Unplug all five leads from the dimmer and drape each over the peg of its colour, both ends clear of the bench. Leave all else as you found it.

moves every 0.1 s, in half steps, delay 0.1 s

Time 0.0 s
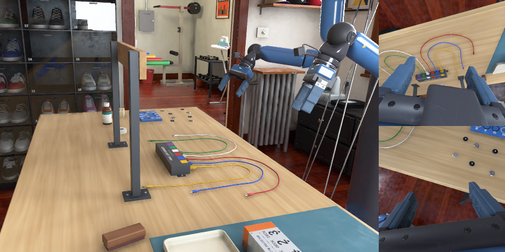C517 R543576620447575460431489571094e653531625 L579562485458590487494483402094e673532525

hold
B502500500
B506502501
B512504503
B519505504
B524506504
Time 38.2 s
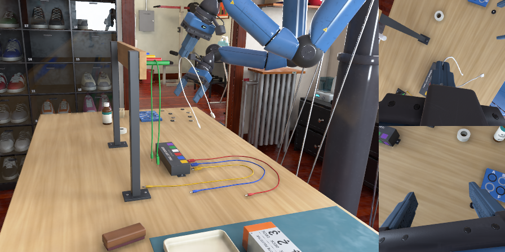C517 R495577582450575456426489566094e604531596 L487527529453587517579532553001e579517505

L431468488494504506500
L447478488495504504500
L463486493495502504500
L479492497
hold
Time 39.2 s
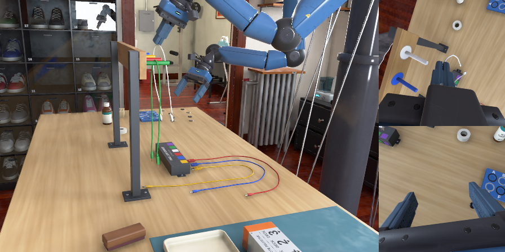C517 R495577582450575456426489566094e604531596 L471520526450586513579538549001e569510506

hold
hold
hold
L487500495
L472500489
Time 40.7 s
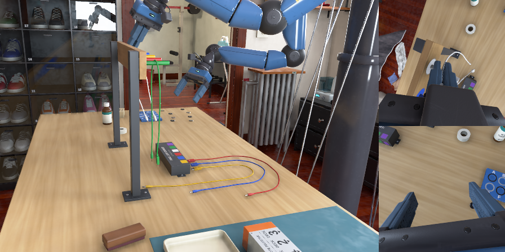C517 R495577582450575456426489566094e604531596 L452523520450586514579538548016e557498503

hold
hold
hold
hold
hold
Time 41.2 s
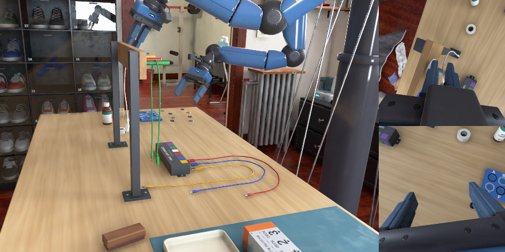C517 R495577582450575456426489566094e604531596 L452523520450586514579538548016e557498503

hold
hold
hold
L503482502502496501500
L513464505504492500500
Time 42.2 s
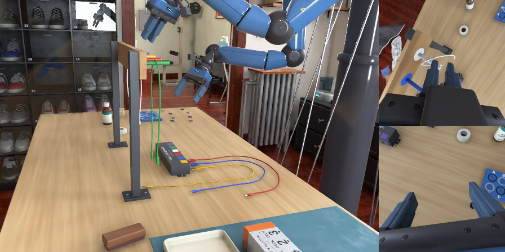C517 R495577583450575456426489566094e604531596 L469518524449585512571534562016e569510505

L579554471511480497500
L565564454509482496500
L556568447509482496503
L552570445508482498500
L552568445508482498500
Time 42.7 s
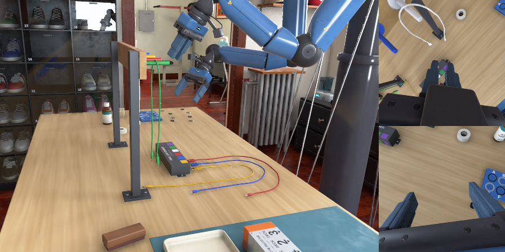C517 R495577582450575456426489566094e604531596 L488534514449585510558526577016e589524499

L552568445508482498500
L552568445508482498504
L552568445508482498500
L551568444508482498500
L551568444506482497500
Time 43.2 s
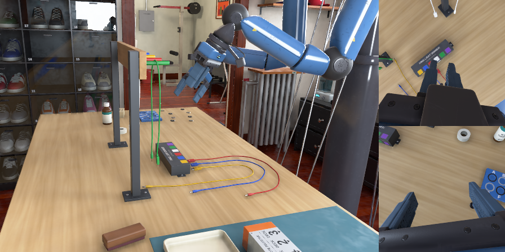C517 R495577582450575456426489566094e604531596 L502553498449586508544518588020e609530494

L552568445508482498500
L552568445507482500500
L550568445507482500503
L550568445508482498500
L552568445508482498500
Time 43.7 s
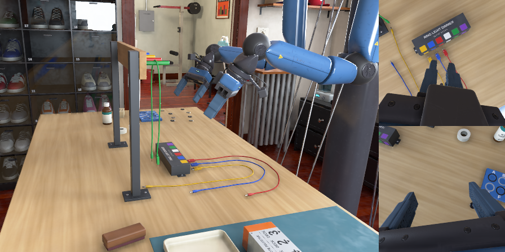C517 R495577582450575456426489566094e604531596 L516572483449586506529510595020e625532494

L552568445506482497500
L550568445506482497500
L549564447507482500500
L544558451505484499500
L534544464504488498500
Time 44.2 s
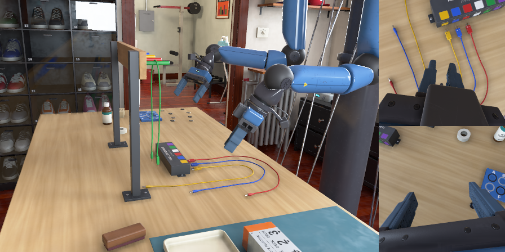C517 R495577582450575456426489566094e604531596 L530591467450586505512502599023e632532497

L523530476503492499500
L511514488
hold
hold
hold
hold
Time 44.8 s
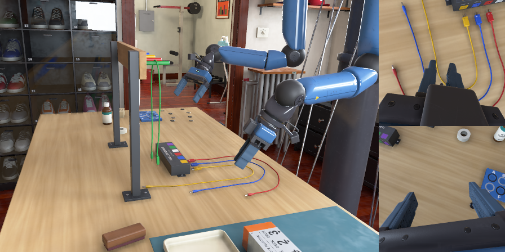C517 R495577582450575456426489566094e604531596 L534596463450587504508500600023e633532498

L501512498
L501522498
L499528497500498500500
L501530498
L500524500
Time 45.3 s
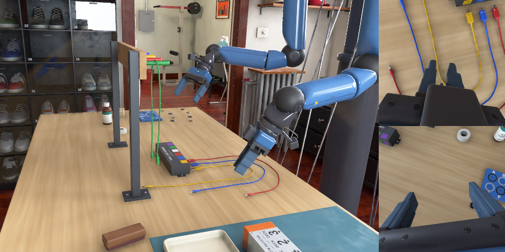C517 R495577582450575456426489566094e604531596 L534602462450587503507500600023e631532497

L500518500
L500512500
L502510501
hold
L500504500500500500477
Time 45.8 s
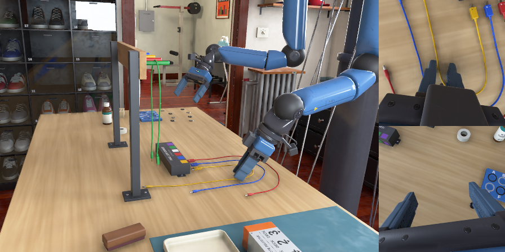C517 R495576583450575456426489566094e604531596 L534605462450587503507500600023e631532497

hold
hold
hold
hold
hold
L499504497
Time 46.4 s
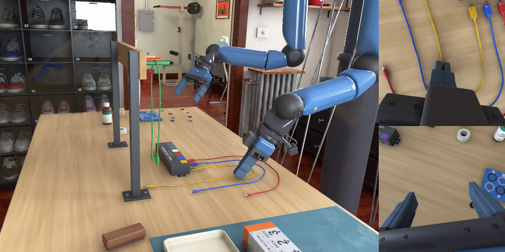C517 R495577583450574456426489566094e604531596 L534605463450587503507500600002e631532497

hold
L499496497498502499500
L499482497496506500500
L495462501495510501500
L493448505495514501500
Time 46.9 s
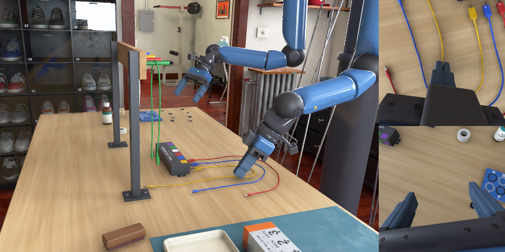C517 R495577582450575456426489566094e604531596 L534603462450587503510502599002e632532497

L488432509493518500500
L479418513491520499500
L469410517490520501500
L467408518492522502500
L466408520490522501500
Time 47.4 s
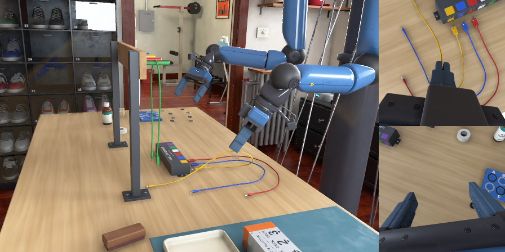C517 R495577582450575456426489566094e604531596 L528581466450587505527510596002e630532496

L464408519490522501500
L463408520490524501500
L463408520489524503500
L462410522489522503500
L458412525490522501500
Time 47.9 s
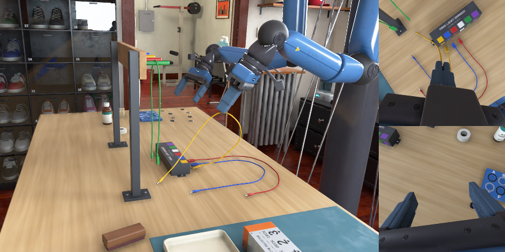C517 R495577582450575456426489566094e604531596 L519556472450586507547521586002e618531492

L453414526490524501500
L447418527490524501500
L441424531489526503500
L434430534487526502500
L432440535487524502500
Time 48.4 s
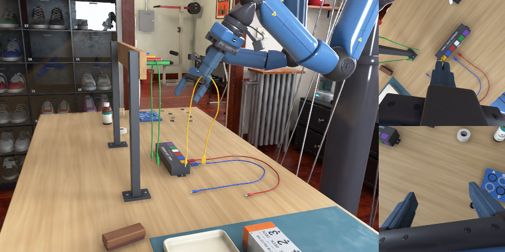C517 R495577582450575456426489566094e604531596 L504533480450586509565530570002e596526488

L431448536490524501500
L434460534490522501500
L443470527492518502500
L458480522495514501500
L470486515496510502500
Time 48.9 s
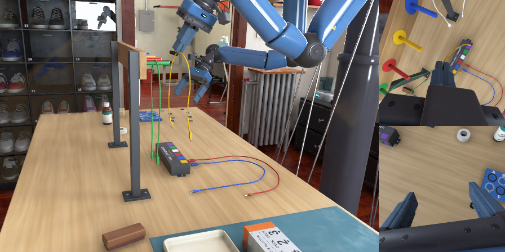C517 R495577582450575456426489566094e604531596 L487522489451587511577537552002e578518490

L481492510
L493496505499502502500
hold
hold
hold
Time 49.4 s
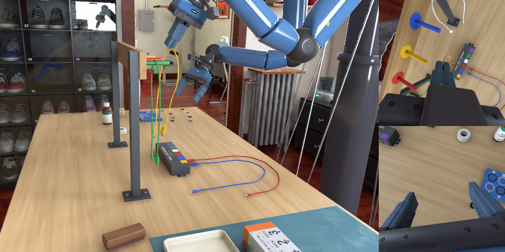C517 R495577582450575456426489566094e604531596 L483520491451586511578538549002e576517490

hold
hold
hold
hold
hold
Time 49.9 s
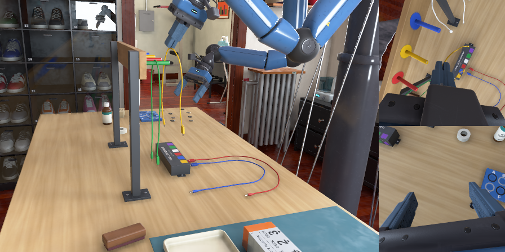C517 R495577582450575456426489566094e604531596 L483520491451586511578538549002e577517490

L487502495
L472502489
L456502484
L446506481
L445508480
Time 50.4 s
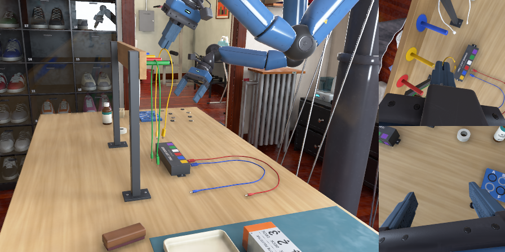C517 R495577582450575456426489566094e604531596 L476521488451586512578538549001e571512488

L448508482
L461504484
L474502490498500499515
L487502495
hold
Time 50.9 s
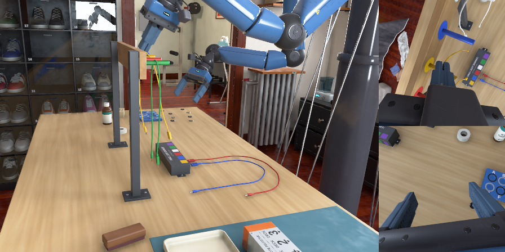C517 R495577582450575456426489566094e604531596 L465523484451587511579538549001e565507487

hold
hold
hold
hold
hold
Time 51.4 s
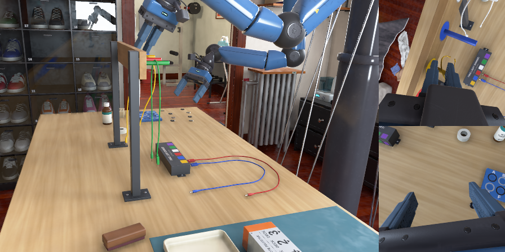C517 R495577582450575456426489566094e604531596 L465523484451587511579538548016e564507487

hold
hold
hold
L503482499502492501500
L508468502503484502500
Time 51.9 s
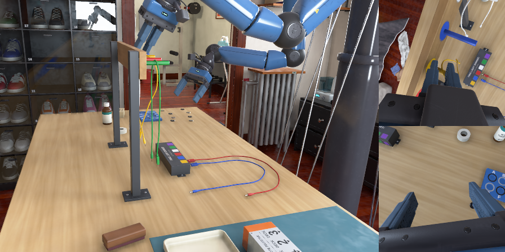C517 R495577582450575456426489566094e604531596 L465522484451587511578538549016e564507487

L531470511506478501500
L555484517508472502500
L567494520508466502500
L572504523508464502500
L571516517510464503500
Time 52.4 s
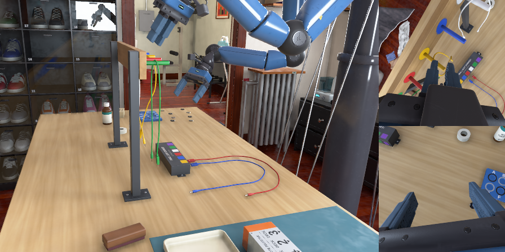C517 R495577582450575456426489566094e604531596 L477517488447585503562536570016e574515491

L567526511511466502500
L565540503509466501500
L566552497509464501500
L565560491508464502500
L561566486508466502503
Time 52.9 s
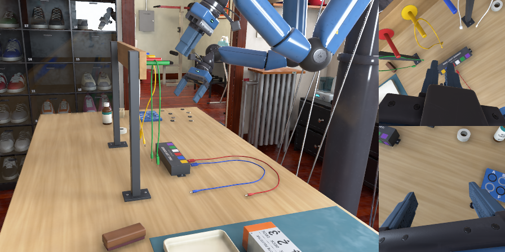C517 R495577582450575456426489566094e604531596 L496528489446584492533529590016e594526494

L559568485508466502500
L556568486508466502500
L556566486509466501500
L556566486511464502500
L555566485510464503500
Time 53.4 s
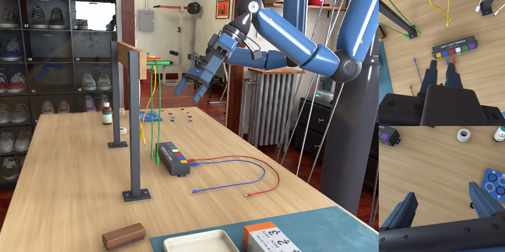C517 R495577582450575456426489566094e604531596 L512546485449584482501522598019e616531495

L557568484508466502500
L557566484508466502500
L556566486508466502500
L558566487508466502500
L558566487508464502503
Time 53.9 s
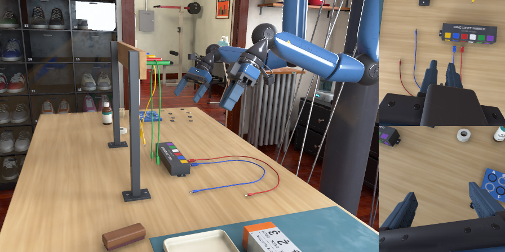C517 R495577582450575456426489566094e604531596 L526563481454585474471514595019e630532495

L556566486508464502500
L556568486508466502500
L559568485510466503500
L558566487511466502500
L555562488509466501500
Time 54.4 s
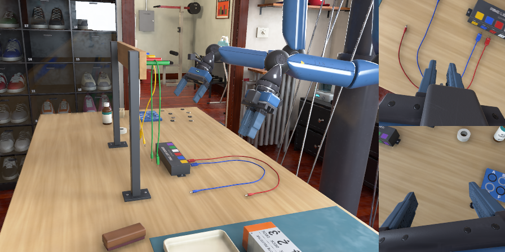C517 R495577582450575456426489566094e604531596 L542582477462586467441506581022e644530495

L550558489506468501500
L540544491506476501500
L526528494503486502500
L513514498502492501500
L504504500
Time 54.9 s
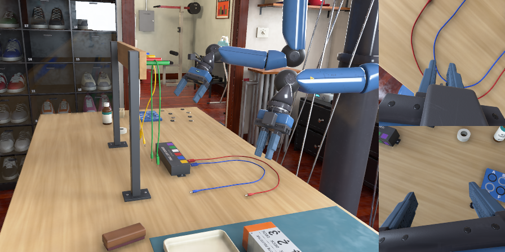C517 R495577582450575456426489566094e604531596 L554596474470588464422500563022e650529495

L500500500
hold
L500502500
L500510500
L500520500
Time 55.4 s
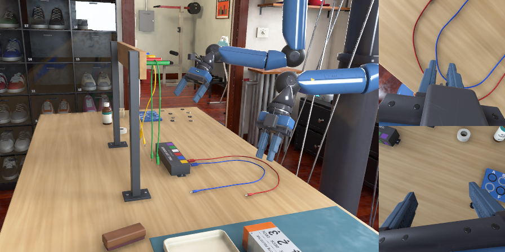C517 R495577582450575456426489566094e604531596 L554597474471588464422500563022e650529495

L500528500
L500530500
L500524500
L500518500
L500514500
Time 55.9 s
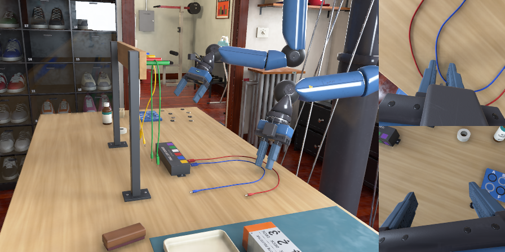C517 R495577582450575456426489566094e604531596 L554604474471588464422500563022e648529495

L500508500
L500504500
hold
hold
L500504500500502500478
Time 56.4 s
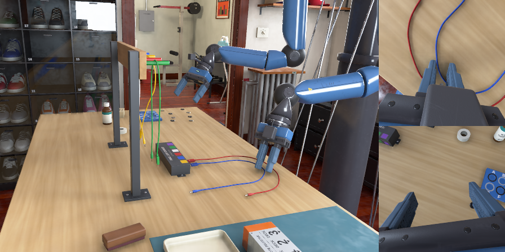C517 R495577583450575456426489566094e604531596 L554605474471588463422500563023e648530495

hold
hold
hold
hold
hold
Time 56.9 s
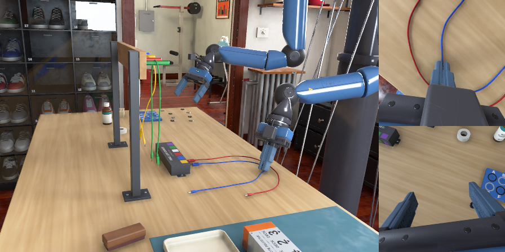C517 R495577583450575456426489566094e604531596 L554605474470588464422500563001e648530495

L499502497
L498494496500504500500
L497482498498510499500
L493466500496516500500
L490454501494522499500
L478440501492528498500
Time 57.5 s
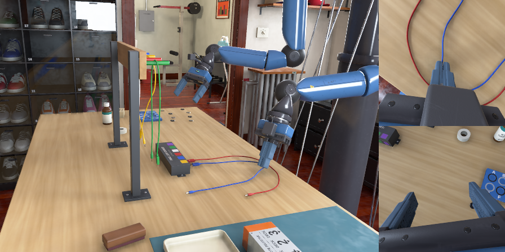C517 R495577582450575456426489566094e604531596 L553602474468588465427501569001e649529495

L466428503492532498500
L455420502492534498500
L448418502491534499500
L447422504491534499500
L448426502492534498500
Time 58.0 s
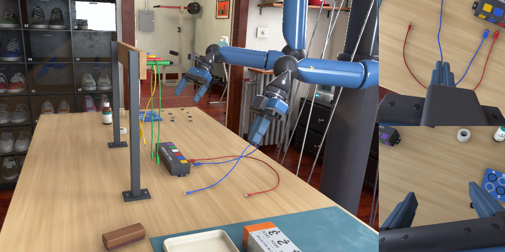C517 R495577582450575456426489566094e604531596 L542579475458586470454509588001e646530496

L450428503490534497500
L450426503490534497500
L450426503492534498500
L450428503491536499500
L450430506491536499500
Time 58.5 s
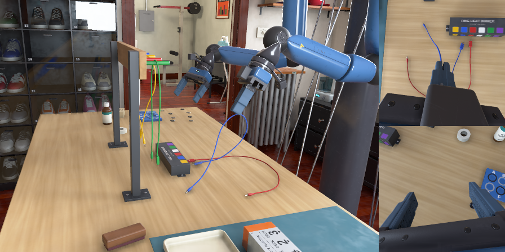C517 R495577582450575456426489566094e604531596 L528559476451584478486518597001e632532495

L449430508492534498500
L449434512492534498500
L449438517492534498500
L447442520491534499500
L446448526491536499500
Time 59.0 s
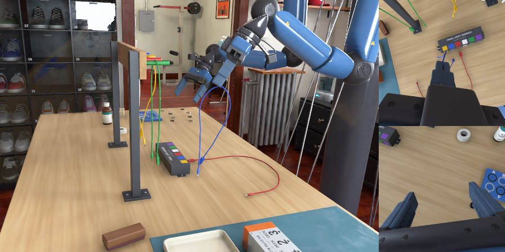C517 R495577582450575456426489566094e604531596 L514541479447584488519526595001e612531493

L445452531492536498500
L444454533492534498500
L442460536492534498500
L442464541492534498500
L443468548491534499500
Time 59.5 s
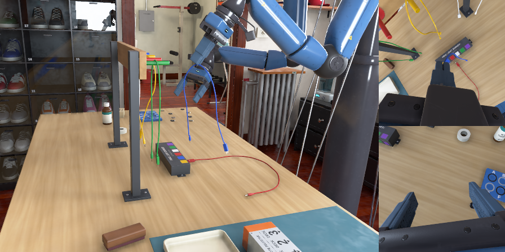C517 R495577582450575456426489566094e604531596 L498529489446584499549532581001e593525493

L442470550491534499500
L442476552492534498500
L445480552492532498500
L453484547494528499500
L462488538496522500500
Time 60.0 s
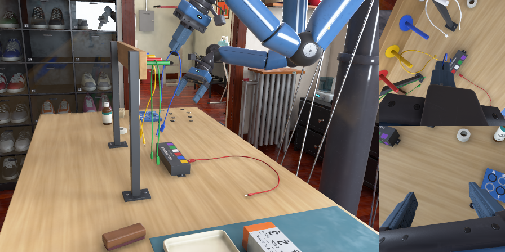C517 R495577582450575456426489566094e604531596 L483522503449586509572537558001e577517496

L472490528497516501500
L483492518497510501500
L492496509
L499500502500502500500
hold
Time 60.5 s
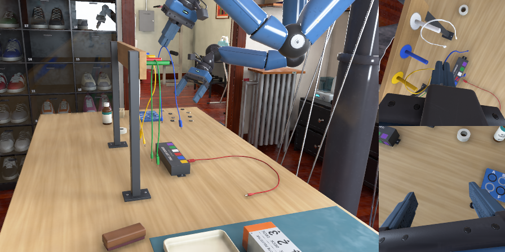C517 R495577582450575456426489566094e604531596 L477520509451586512578538549001e573514498

hold
hold
hold
hold
hold
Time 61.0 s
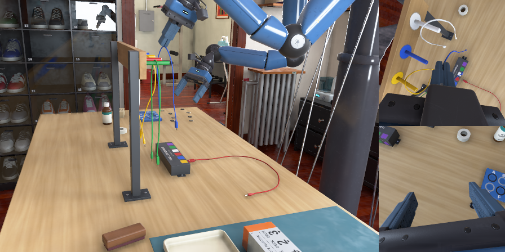C517 R495577582450575456426489566094e604531596 L477520508451586512579538549001e573514498

hold
L486500497
L471500490
L456502484
L446504481
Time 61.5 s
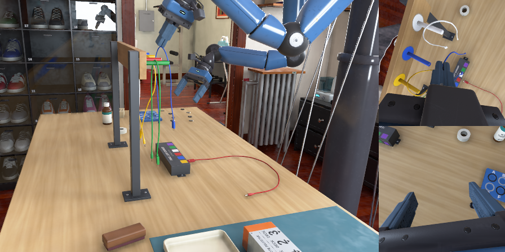C517 R495577582450575456426489566094e604531596 L473520507451586512579538549001e569511497

L445506480
L449506480
L461506484
L474504490499500502515
L487500495
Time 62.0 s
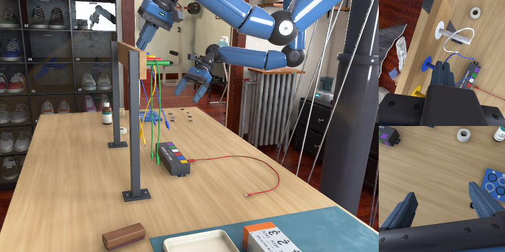C517 R495577582450575456426489566094e604531596 L460523502451586513579538549001e561504495

L497500498
hold
hold
hold
hold
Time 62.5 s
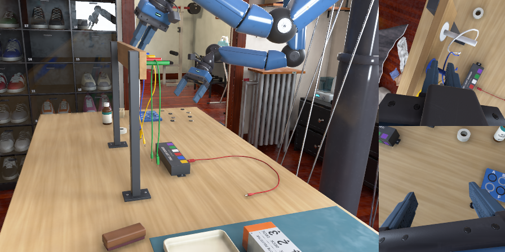C517 R495577582450575456426489566094e604531596 L458523502450586512579538548016e561504495

hold
hold
hold
hold
L503480502503498499500
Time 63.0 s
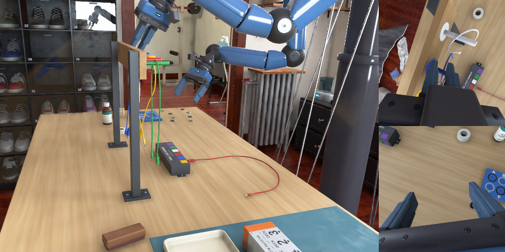C517 R495577582450575456426489566094e604531596 L458523502450586512579539548016e561504495

L515462506504496498500
L546470517505494496500
L577490526507492495500
L594508529509490496500
L601522525508488493500
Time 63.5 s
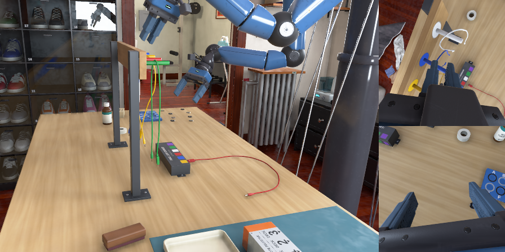C517 R495577582450575456426489566094e603531596 L470517506452587514577534555016e569511497

L598542515508490493500
L589558502508490493500
L582570494508490493500
L577576486507492495503
L573576484507492495500
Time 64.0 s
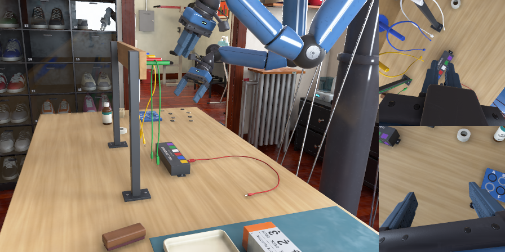C517 R495577582450575456426489566094e604531596 L495531507455588516572526564016e591525496

L575576485507490495500
L575576485507490495500
L573576484507492495500
L572576483509492496500
L572576483509490496500
